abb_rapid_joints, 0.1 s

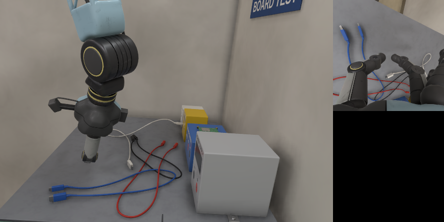R joints 23 55 -4 109 -135 -39 45, 595 -148 79, -2 45 -89, 37 83 41, 13, tips 0 -19 176, 30 124 157, 0 17 178, -30 125 157. Torso joints 681. Camera 413 -744 378, 55 79 -29, 83 -55 7
MoveAbsJ [23.3,54.6,-4.2,108.9,-135.1,-39.3,44.6], vmax, fine, tool0;
g_MoveTo 13.2;
Set_thumb [0.0,-19.4,176.0];
Set_index [30.3,124.3,156.6];
Set_middle [0.0,17.1,178.1];
Set_ring [-30.3,124.5,157.2];
Set_torso [681.4];

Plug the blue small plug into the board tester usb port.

MoveAbsJ [19.0,53.6,-7.5,111.4,-137.0,-34.8,46.3], vmax, fine, tool0;
g_MoveTo 13.1;
Set_middle [0.0,17.7,178.2];
Set_ring [-30.3,124.9,157.1];
